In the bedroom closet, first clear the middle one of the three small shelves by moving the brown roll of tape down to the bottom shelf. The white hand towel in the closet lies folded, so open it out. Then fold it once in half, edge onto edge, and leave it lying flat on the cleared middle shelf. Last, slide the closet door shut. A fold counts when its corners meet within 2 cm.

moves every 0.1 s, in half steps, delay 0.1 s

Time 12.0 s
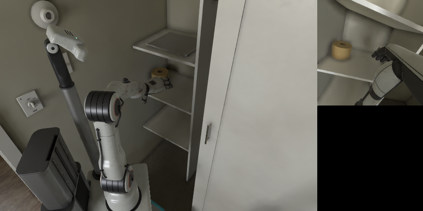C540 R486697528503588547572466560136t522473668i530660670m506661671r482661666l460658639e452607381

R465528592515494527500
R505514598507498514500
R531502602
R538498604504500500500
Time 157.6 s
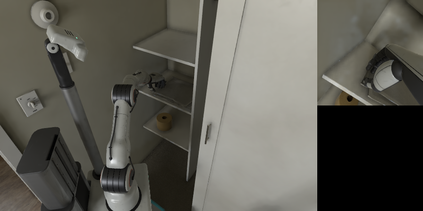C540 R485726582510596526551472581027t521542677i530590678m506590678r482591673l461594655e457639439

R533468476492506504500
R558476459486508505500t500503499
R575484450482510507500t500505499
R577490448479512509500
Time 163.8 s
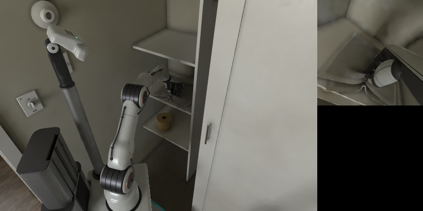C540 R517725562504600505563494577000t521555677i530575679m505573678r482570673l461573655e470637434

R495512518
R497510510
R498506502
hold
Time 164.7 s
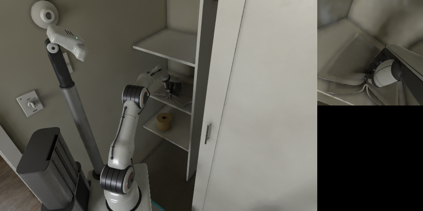C540 R516727566504600505563494577000t521555676i530576679m506574678r482572673l460575655e469640437

R493504490t500485501i500516500m500516501r500515500l501515500
R494504492t500484501i499512499m500513500r500509499
R495504490t500489500i499507498m500508499l500506500
R495504490t500492501
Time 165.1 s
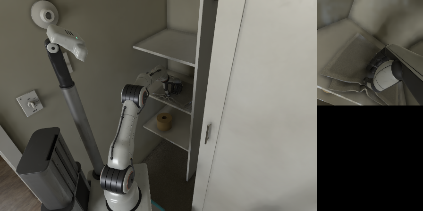C540 R515727565504600505563493577029t521543676i530593678m506592678r482591673l461593656e469639436

R495504490t500498501i500503500m500503500r500499500l500500499
R497504490t501508499i500498500m500498500r500497500l500498500
R497504490t501516497i500493500m500495500
R496504492t502519495i500490498m500494499l500499500
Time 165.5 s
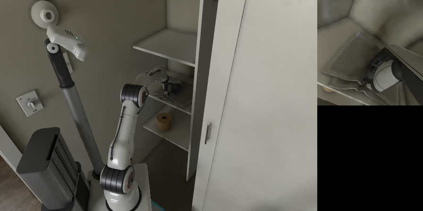C540 R514727563504600505563494577030t522544676i529594677m505595677r482590673l461593655e468637435

R496504494t501514496
R498502496t501506498i500496499m500497499r500499500l500499500
Rt500499501i500499500m500499500
Rt499496502i500500501
Rt499495502i500501501r500499500l500499500
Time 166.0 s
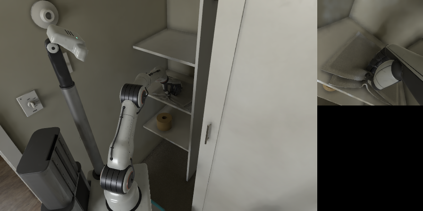C540 R513727563504600505563494577011t523556673i529588676m505590676r482588673l461591655e468637434

Rt499494502i500502501m500500501l500499500
Rr500498500l500498500
Rt500495502
hold
R498500498t500496501i500501500
R494486496500498498500t500495501i500502501m500502501r500502500l500502500
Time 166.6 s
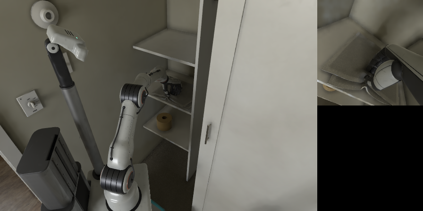C540 R513727562504600505563494577017t522551675i529589677m505590677r482586673l461589655e468637434

R488472495500494496500t500491501i500505501m500504501r500507500l500507500
R470474500499486490500t500489501i500506501m500506500r500510500l500510500
R453486509495476484500t500491501
R443498515493470482500
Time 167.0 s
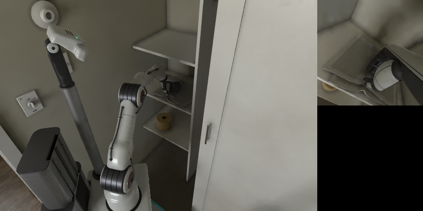C540 R511723562508600505559492580030t522542676i529594678m505593678r482593673l461596655e466634433

R445500515495468480500
R445500513495468480500
R445500513495468480500
R445500513495468480500
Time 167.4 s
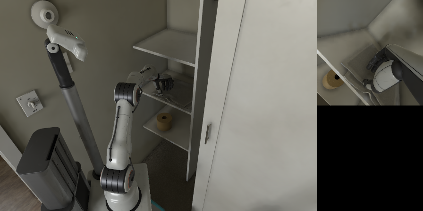C540 R499722566522597503537489592037t522537677i529596678m505596678r482596673l461599655e461634433

R447502513495468482500
R449502513495470482500
R453502511497474484500
R472502504499484490500
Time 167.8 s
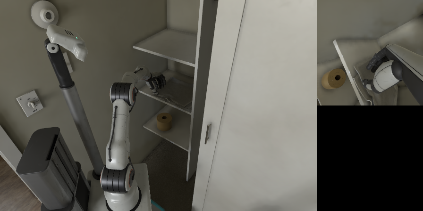C540 R488722570536593506512489599037t522537677i529596678m505596678r482597673l461599655e457634434

R490500499500494498500
hold
hold
R500516498
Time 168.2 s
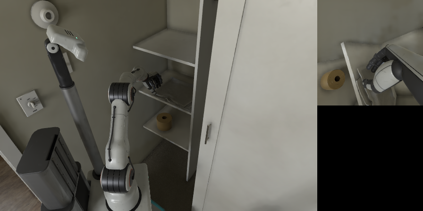C540 R485722571540591508504490599037t522537677i529596678m505596678r482597673l461599655e455634434

R500528496
R500532496
R500520498
R500512498
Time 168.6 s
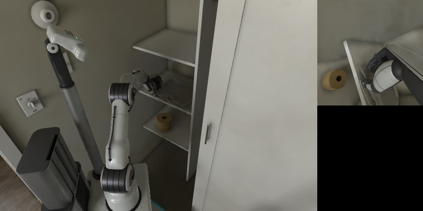C540 R485727571539592508504490599037t522537677i529596678m505596678r482597673l461599655e456635435

hold
Rt500499499
hold
Rt501505500i500496500m500498500r500497500l500497500
R500506500498500500500i500493499m500495500r500494500l500495500
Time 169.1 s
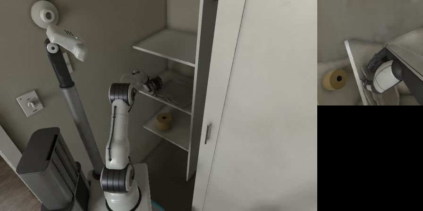C540 R485728571539592508504490599038t520537676i529596678m505596678r482596673l461599655e456635435

R500506502496500500500t501509500l500494500
R500506504500500500500t501505500i500494500m500495500r500494500l500494500
R502506502t501504500m500495500
R502506502504500500500i500499500m500499500r500495500l500495500
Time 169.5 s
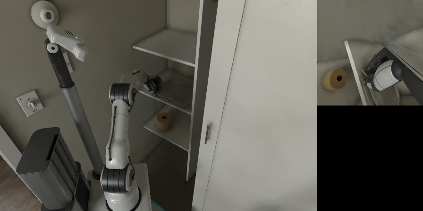C540 R485728572540592507504491599023t520544676i529588678m505590678r482589673l460592655e456636436

R502506502504500500500t502510497i500495498m500497499r500495500l500495500
R500506502506500500500t503517495i500492497m500496498r500495500l501495500
R500506502506500500500i500493498
R502502506
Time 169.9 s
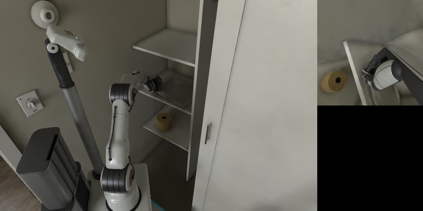C540 R485728573539591510504487599006t522556673i529582676m505586676r482583673l461586655e456636436

R502502508t500503500
R501502510t500501500i500499500m500500501
R501502510t500499501r500499500l500499500
R501502510t500497501i500500501
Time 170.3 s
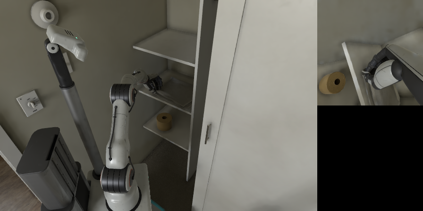C540 R485728575539591511504487599004t522558674i529581676m505585677r482582673l461585655e456637437

R500502506t500496502i500501501r500498500l500498500
Rt500496502
Rt500497501m500500501
Rr500499500l500499500
Rt500497501r500499500l500499500
R502502496i501501501
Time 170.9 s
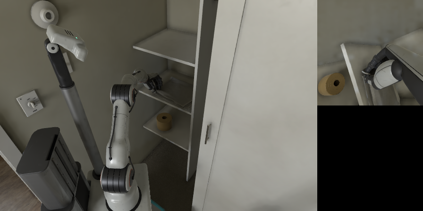C540 R485728577539591511504487599009t521553675i529582677m505585678r482580673l461583655e456639439

R502488496t500491501i501507501m500505500r500506500l499506501
R504472492500502502500t500481501i501517501m500515500r500516500l498516501
R515466483502512508500t500476500i500521500m500521500r500521500l500520500
R527472473501522516500t500481500i500518500m500517500
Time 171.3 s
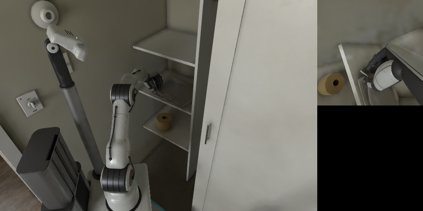C540 R486724576538592510506487599033t521540677i530593678m505595678r482590673l460593656e456638438

R534482468499528520500r500513500l501513499
R538484468499530520500r500508500l500509499
R536486470499528520500
R532488472499526518500
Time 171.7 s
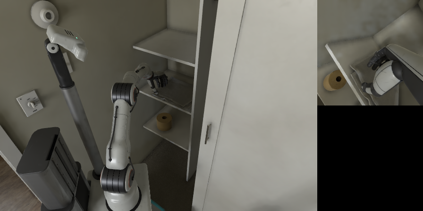C540 R493720569526597504528489595060t521526676i530607678m505607678r482607673l461610655e458634434

R519494483499516510500
hold
hold
hold
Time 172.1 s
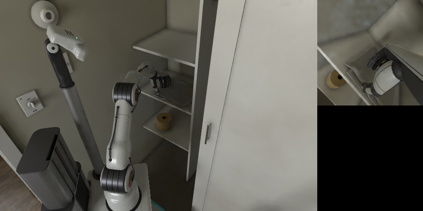C540 R496719566519598501538491592061t521525676i530607678m505607678r482608673l461611655e460633433

R509502490502516500500t501498500i500502500m500502500r500502500l500502500
R517504481506536502500t501493500i500508500m500508500r500508500l501507500
R521504477506544502500t500487500i500513500m500513500r500513500l501509501
R523504477506546502500t500488500i500513500m500512500r500513500l501509501
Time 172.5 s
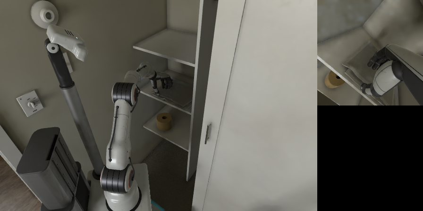C540 R498720563518598501553490584070t521521676i530612678m505613678r482613673l461616655e460633433

R523506477506548502500t500492500
R523506477504548502500l500504500
R523506475504550502500l499503499
R523506475504550502500
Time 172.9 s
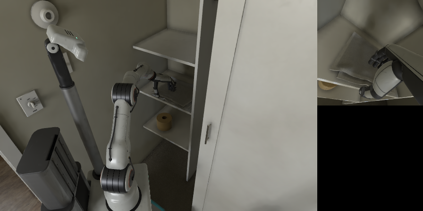C540 R503720559515599499580489559090t521511676i530622678m505622678r482623673l461624656e458635435

R523506475504548502500
R523506477504548502500l500501500
R523506477504548502500
R523506475504548502500
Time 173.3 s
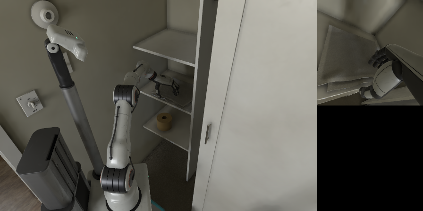C540 R508721554511599499596489525090t521511676i530622678m505622678r482623673l461626655e458640440

R525508473504548502500
R525508475504548502500
R523508475506548504500
R521506475506548504500
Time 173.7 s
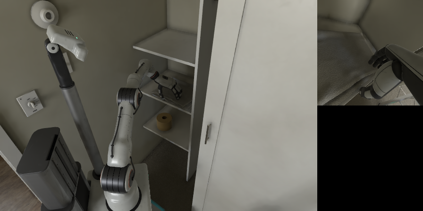C540 R513722549509600500599492488090t521511676i530622678m505622678r482623673l461626655e460649445

R521506475504544502500
R519506481502534502500
R511506487500520502500
hold
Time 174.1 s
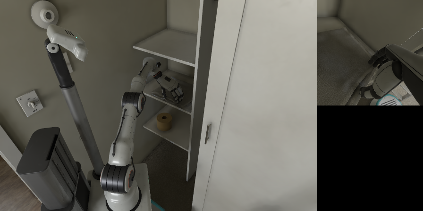C540 R517723546507600502592495462090t521511676i530622678m505622678r482623673l461626655e463659450

hold
hold
hold
hold
R502512498
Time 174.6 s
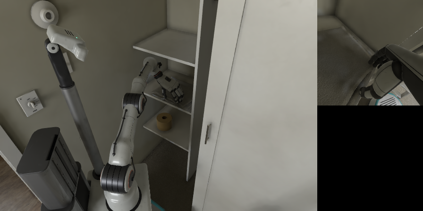C540 R517724545506600501591495459090t521511676i530622678m505622678r482623673l461626655e464661451

R502524500
R502526498
R500518496
hold
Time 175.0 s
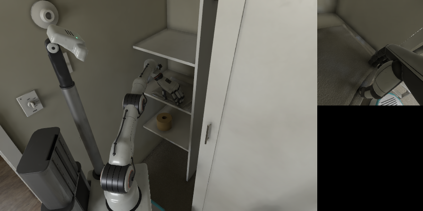C540 R518728545506600501591495459091t521510676i530622678m505622678r482623673l461626655e464662452

hold
R502510496500500502500t500497500i500502500m501503500r500502500l500503499
R504510494502502504500t500491500i500508500m501510500r500508500l500507498
R506510492t500483500i499515500m501517500r500513500l500511496
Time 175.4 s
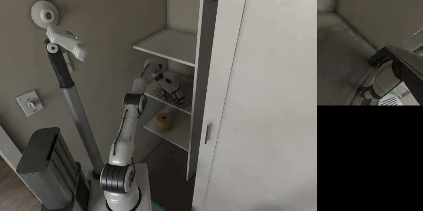C540 R518728545505600502591496459092t521510676i530623678m506623678r482624673l461627655e464662451

R504510492t500481499i499517499m500520499r500512500l500510496
R504508492500502500500t500483499i499514499m500518500
Rt501487498m500512499
R502508494
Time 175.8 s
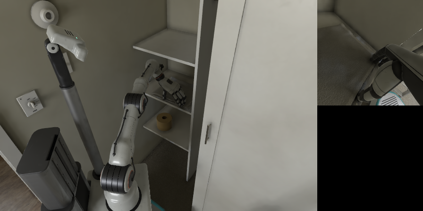C540 R519728545504600502590497457128t521493677i529642678m506642677r482638673l461638650e465661451

R502508492500502500500t501504501i500496501m499499501r500497500l500498501
R504508492t501515503i500491502m499493501
R504508492t501523503i500487502m499491501
R504508492t500520502
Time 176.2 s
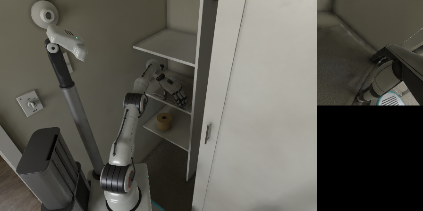C540 R520728544504600503590497457121t522497678i529638679m506641678r482635673l461637651e466660450

R502510492498502500500t500514501
Rt500509500i500495500m500496500r500498500l500498501
Rt500502499i500498499r500497500l500497501
Rt500498499i500500499m500498500r500497500
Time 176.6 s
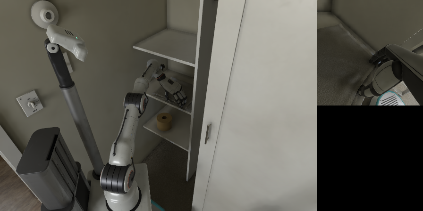C540 R521728543504600502590497456100t522510679i529630679m506634678r482634673l461635652e466660450

Rm500498500r500496500l500497501
R500510496500502500500t500497499i501500500r500496500l500497501
R498508496t500494500i500502500m500501500r500501500l500499501
R498504496500502502500t500488500i500508500m500506501r500508500l500506498
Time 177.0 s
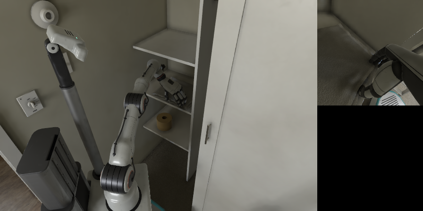C540 R521728543504600503590497455102t521508677i530630679m506633677r482629673l461631653e466660450

Rt500484499i500512499m500509500r500513500l500510496
Rt500487499i500510499m500509500l500509496
R498506498500500500500t500491499i500507499m499507500
Rt500494499i500504500
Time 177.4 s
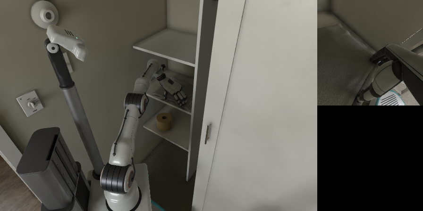C540 R521728543504600502589498455129t521491677i530641678m506641678r482642673l461641649e466661450

R498504496500500500500m499504500
Ri500499500m500501500r500499500l500499500
R500506498500500500500t500506502i500495501m500498500r500495500l500496502
Rt500514503i500492501m500496500
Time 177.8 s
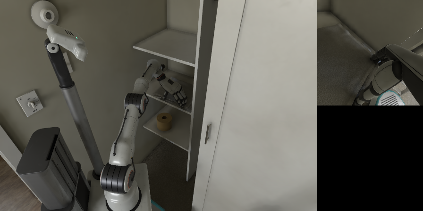C540 R521728543504600502589497455134t521488676i530643678m506642678r482642673l461641649e466661451

R498504496500500500500t501518504i500491502m500495501
R498506496t501514503
Rt501507501r500499500l500499501
Rt500501500i500499500
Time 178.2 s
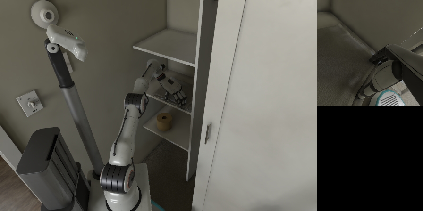C540 R521727543504600502589497455115t521501679i529635680m506638678r482637673l461638651e466661451

Rt500499500i500501500m500500499
R500508496t500495499i500504499m500504499r500503500l500504498
Rt500488497i500511498m500510499r500510499l499510495
Rt501483495i500514496m500513499r500514498l500509496
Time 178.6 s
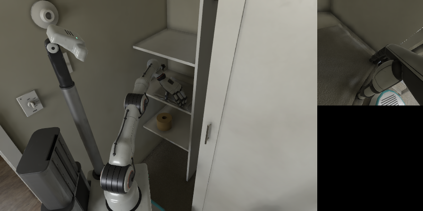C540 R521728543504600502589497455119t521499679i529638679m506639678r482639673l461637651e466661451

R500508496498502498500t501484495i500512496m500511499r500512498
R500506494t501488496i500508497m500509499l500506496
R500504494500502500500t501491497i500503499m500507499r500502500l499505497
Rm500506499
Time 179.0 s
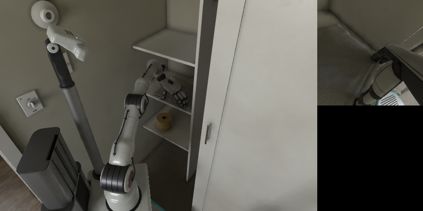C540 R521728543505600501589496454136t522481674i530653675m506651677r482652671l461647646e466662451

Ri500498501
Rt500499500
R500502496t500501500m500501500
hold
Rt500502501m499500500
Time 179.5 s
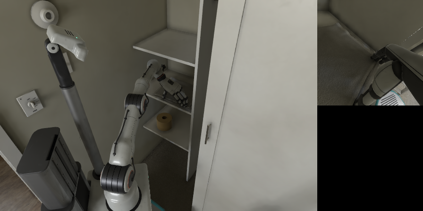C540 R521728543505600501589496454136t522478673i530651676m506654676r482652671l460649644e466662451

Rt500502501
R500494496t500507503i500494502m500493502r500494501l500496502
R498478496500498500500t500512503i500488502m500487501r500489501l501492505
R496472498500488498500t500514503m500487501r500489501
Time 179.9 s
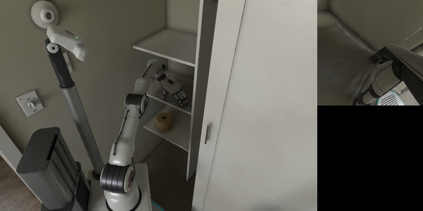C540 R521727543505600501589496454136t522482674i530648677m506650677r482649672l460647646e466662451

R490478497500474498500i500492500m500489500r500490500
R484488497500462498500t499506500i500491500m500489500r500488500l500497502
R482490497500456496500t499508500i500489500m500488500r500488500l500495503
R480490497500454494500t500511500i500494500m500494500r500494500l500492504
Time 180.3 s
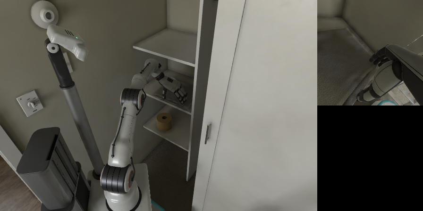C540 R519723543506600502597495475117t521496677i529633678m506634677r482633672l461640650e464650445

R480492497500452496500t500505500i500496500m500495500r500497500l500491504
R482492497502452496500t500504500
R482492497502450496500t500504500i500496500l500497501
R482492497500450496500t500499500i500499500l501500500
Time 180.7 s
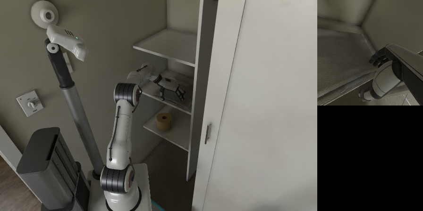C540 R515721543509600504599491511102t521504677i529628678m506627677r482629672l461630654e461635434

R482492497500452496500t500501500l500501500
R482492499500452496500
R484490499502452496500l500499500
R484490497502454496500
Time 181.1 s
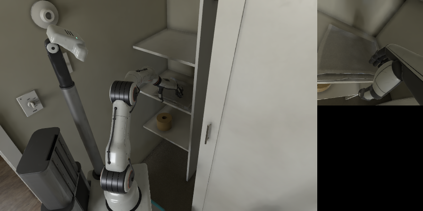C540 R512720543510599507587488547100t521505677i529627678m506627677r482629672l461629654e461626424

R486492497500458498500
R490494497500468498500l499504499
R496498498502484500500
R498500498502494500500
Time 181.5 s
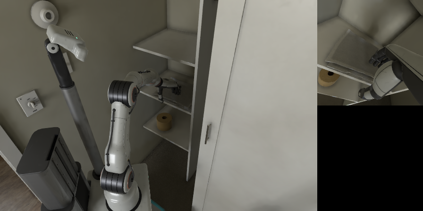C540 R509718543510599509571486569100t521506677i529627678m506627677r482629672l462627655e461621417

hold
R500500498
R492500502500500502500t500503500i500495500m500496500r500495500l500496501
R472504506496496504500t500509500i500490500m500490500r500490500l500490501
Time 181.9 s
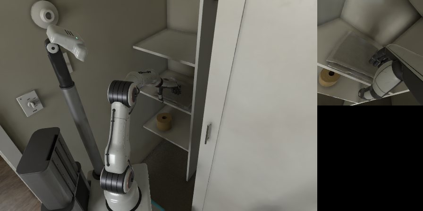C540 R509718543510599510570486570100t521506677i529627678m506627677r482628672l461629654e461620417

R447506513494492506500t500511500i500487500m500488500r500487500l500489500
R431504520492488508500t500511500i500495500m500489500r500489500l499493499
R425504522492488508500t500503500i500495500m500495500r500495500l499499499
R423508522492488508500t500503500m500497500r500498500l500499500
